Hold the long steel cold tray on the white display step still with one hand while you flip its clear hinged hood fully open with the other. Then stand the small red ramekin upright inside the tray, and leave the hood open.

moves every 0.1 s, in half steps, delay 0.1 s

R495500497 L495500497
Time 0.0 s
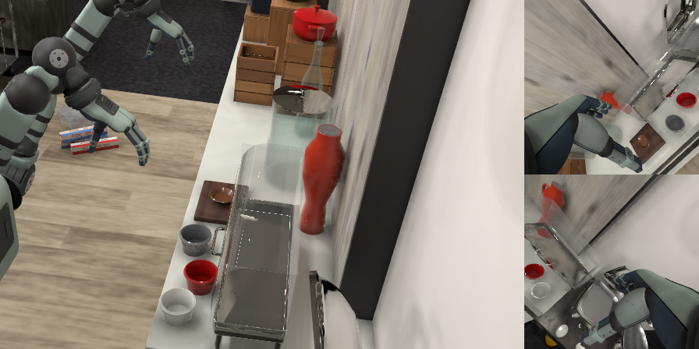C535 R447657484500600500600500491081t513490603i518589604m503590605r489590602e383671468 L457657593500600499400500508081t513510603i518411604m503411605r489410602e388670583

R496500499e490496502
Re475488505
Re467486511 L496498499
Re470490514
Re479494516
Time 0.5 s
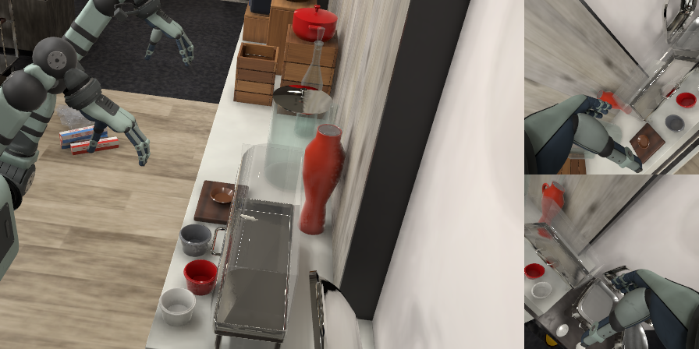C535 R447657484500600500600500491081t513490603i518589604m503590605r489590602e378669469 L457657593500600499400500508081t513510603i518411604m503411605r489410602e388670583

Re487498517
Re493500518
Re500502518
Re506504519
Re514508520
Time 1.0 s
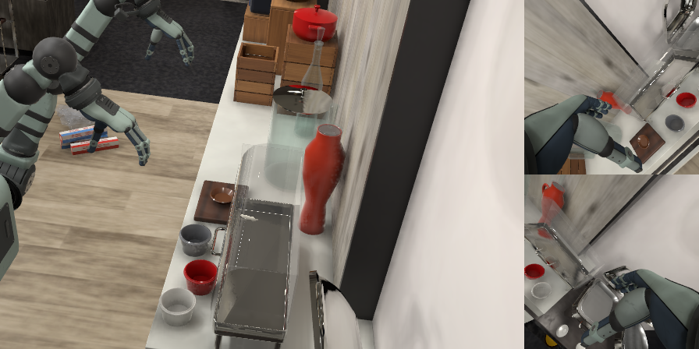C535 R447657484500600500600500491081t513490603i518589604m503590605r489590602e374668474 L457657593500600499400500508081t513510603i518411604m503411605r489410602e388671583

Re524512518
Re532516516
Re539520513
Rt500501500i500499500m500499500r500499500e545522509 Lt500499500i500501500m500501500r500501500
R503510505502496498500t500504501i500496501m500496500r500496500 L505510497498498498500t500496501i500504501m500504500r500504500
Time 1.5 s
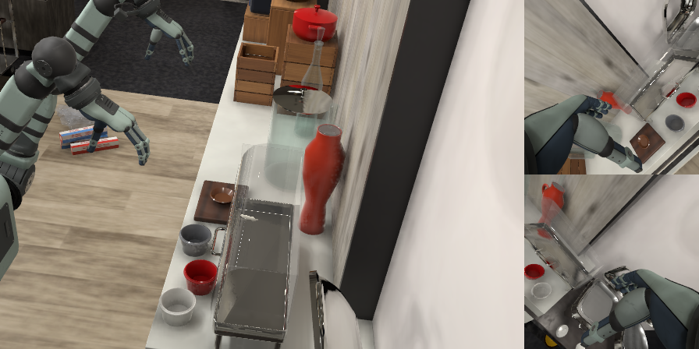C535 R447656484500600500600500491081t513490603i518589604m503590605r489590602e380671478 L457657593500600499400500508081t513510603i518411604m503411605r489410602e389671583

R511524512503492495500t500507501i500493501m500493500r500493500 L516526499493494497500t500493501i500507501m500507500r500508500
R512532518500492492500t500509501i500491501m500490500r500491500 L521538502491492496500t500491501i500509501m500510500r500510500
R515536522500492490500t500510500i500490500m500489500r500490500e478494513 L525544503489492494500t500490500i500510500m500511500r500510500
R517538523500492492500t500511500i500490500m500489500r500489500 L529548502488490492500t500489500i500510500m500511500r500510500e485496499
R521540522502490491500t500511500i500490500m500489500r500489500 L531552502489490494500t500489500i500510500m500511500r500510500e498500500
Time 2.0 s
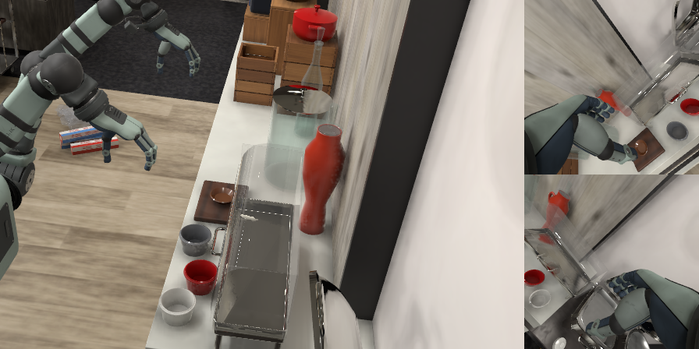C535 R452664489506600501600494497062t513502605i518576606m503577605r490577602e379671482 L463666594503600491400504502062t513498605i518424606m503423605r490423602e381668585

R525544522502490489500t500511500i500490500m500489500r500489500 L530558498491490496500t500494500i500510500m500510500r500511500e503504514
R523544522502490489500t500511500i500489500m500489500r500489500 L528558498489490494500t500490500i500505500m500502500r500506500e504508530
R518542519503492493500t500502500i500499500m500499500r500494500e515498464 L520552500489490494500t500499500i500500499m500501500r500501500e504510538
R510536518503494493500t501513498i500493499m500496499r500495500e504486436 L513544504491492496500t500498500i500501500m500502500r500501500e504512538
R505526517500494492500t500499500i500497500m500498500r500498500e502488428 L510536500493494497500t500491498i500507499m500504499e503512536
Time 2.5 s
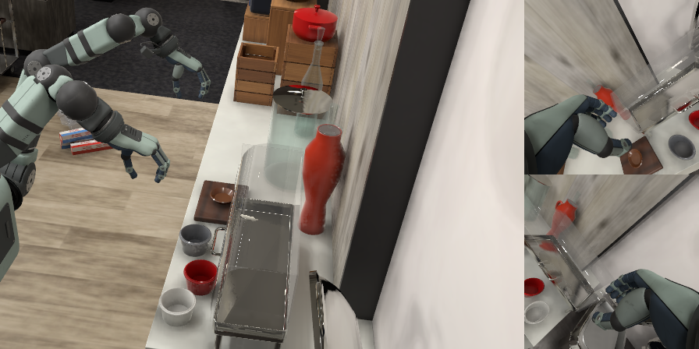C535 R459676495513599504599487505037t513515605i518564606m503564605r490563602e380671478 L471681594509598481401508492043t513488605i518433605m503432605r490433602e380669590

R505522515502494491500t500502500i500496500m500495500r500498500e508496437 L509534496493494497500t500501500i500500501m500501500r500501500e503514536
R511526516502494491500t500508499i500495499m500498500e512502447 L513536495493492495500t500501500i500499500m500501500e504516538
R521540522502494489500t500501500i500499500m500499500e513506442 L520556500489490494500i500499500r500501500e503528555
R528560537503490485500t500506499i500496500m500498500e520514435 L527582503484488493500e503542577
R531574545507488482500t500496500i500502500m500499500 L527598503482486491500e505556587
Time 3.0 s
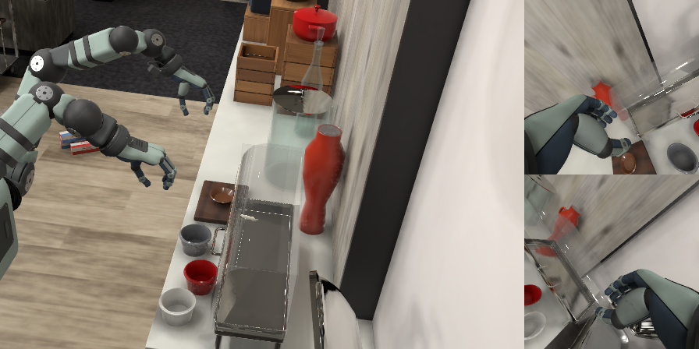C535 R464685501522597506597478511025t513522604i518558605m503560605r490560602e382670461 L476694594514595474402510484039t513486604i518435605m504435605r490434602e380674602

R530578547509488482500i500502500 L523602502480484492500e511570587
R527578544509490482500t500496501m500501500 L520602498478482490500e519586586
R527578542508492480500 L516604497478482490500e520598580
R524578540508494480500 L512604498477482488500e516600568
R522580540508496480500 L508604498477480488500e507592556
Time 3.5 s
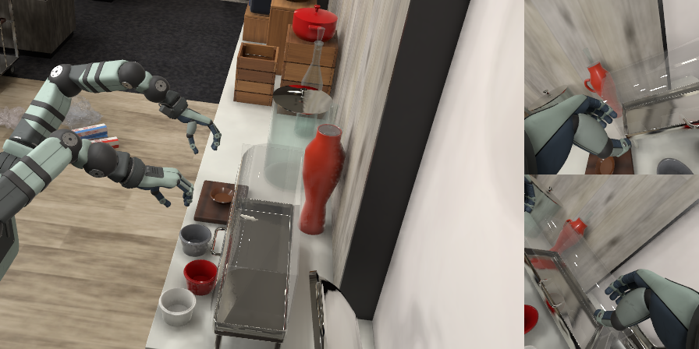C535 R473706514538591515590460517029t513519605i518559605m503560605r490560602e391677449 L483722594527587459407513466039t513487604i518436605m504435605r490435602e383694625

R520582541508498478500 L506604499475478489500
R518584541509498476500 L506602499473478489500
R516584542509502476500 L508596500471480487500
R515582542511506473500 L513590504473478487500
R513578544509510472500 L518582511473478489500
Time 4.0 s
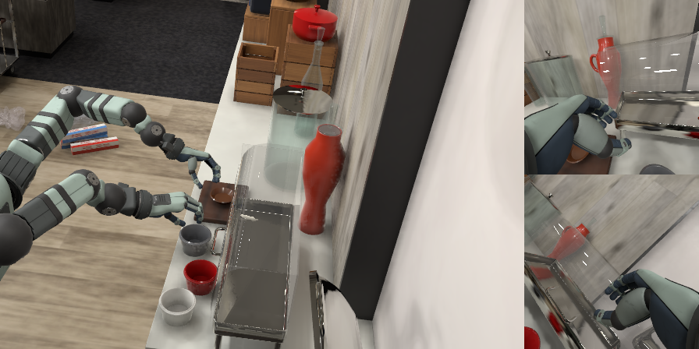C535 R479728526556580522580441514029t513519605i518560605m503560605r490560602e402686452 L486749594545572447417511445039t513487604i518436605m504435605r490435602e383716637

R510572541509512474500e544550575 L524576516473480489500
R509560537507514476500e540556576 L529568523475480489500
R508550531506514478500e536562570 L535560524477480488500
R505538525504514481500e531562563 L537552521480484490500
R502532522503512483500e522560559 L536544519484488493500
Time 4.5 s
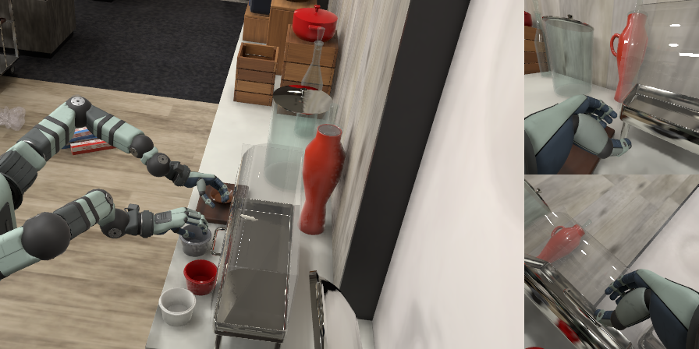C535 R483745537574564519565424501029t513519605i518560605m503560605r490560602e413699470 L495768599562554443430504429039t513487604i518436605m504435605r490435602e385725638

R502524518503510485500e516554550 L532534518487490495500
R501518516502510489500e514550538 L525526515489492496500
R500510508501506494500 L516516509493494497500
R496506501
L498498498
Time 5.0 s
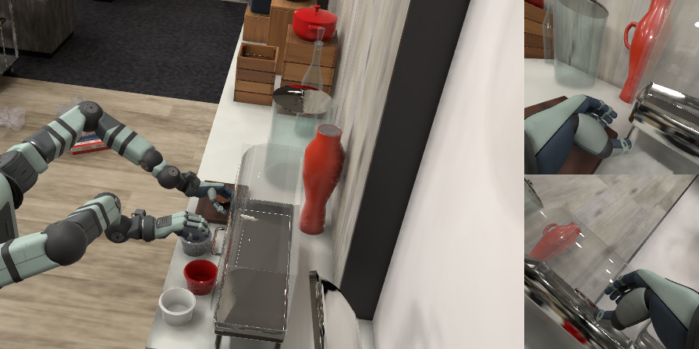C535 R485750541581557514558418495029t513519605i518560605m503560605r490560602e417712480 L503776604568546442436499424039t513487604i518436605m504435605r490435602e393726634

hold
hold
hold
hold
R495496497 L498496498
R493496495
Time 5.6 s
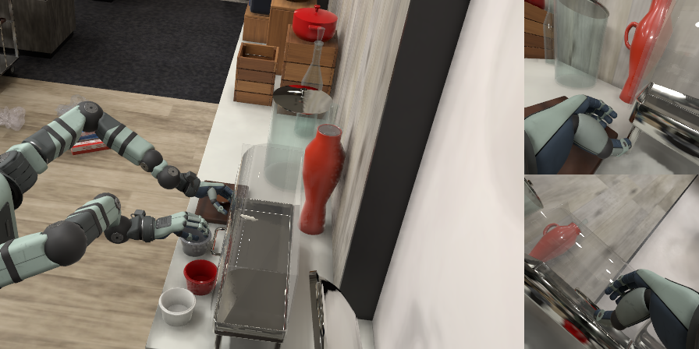C535 R485750541581557514558418495029t513519605i518560605m503560605r490560602e418712480 L503776604568546443436499423039t513487604i518436605m504435605r490435602e393726634

L495496497
hold
hold
R513506505500502500500 L510506488500500498500
R529512511 L524516475
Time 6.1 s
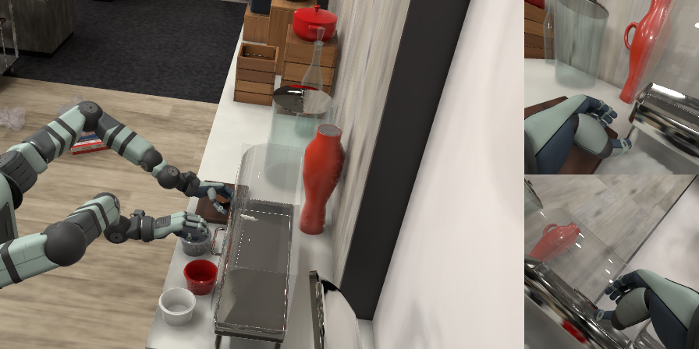C535 R484750541581557514558418495029t513519605i518560605m503560605r490560602e418712480 L503776604568546443436499423039t513487604i518436605m504435605r490435602e393726634

R536518509 L531520469
R534518505502500500500e499510515 L529520470
R525516503e504516507 L522514475
R516512501e503514505 L515510481
R506506499e501508504 L506504489
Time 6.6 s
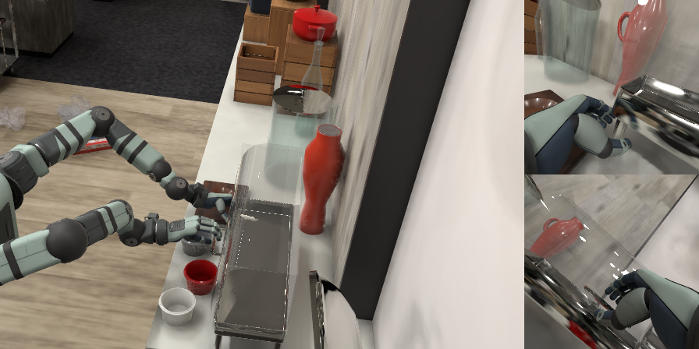C535 R494755544581557513558418494029t513519605i518560605m503560605r490560602e417714484 L510781598568545443436500423039t513487604i518436605m504435605r490435602e403726628

hold
R498498498
hold
Rt500503500i500499500m500499500r500498500 Lt500498500i500501500m500501500r500502500
R497500496t500506500i500495500m500496500r500495500 Lt500495500i500505500m500505500r500505500
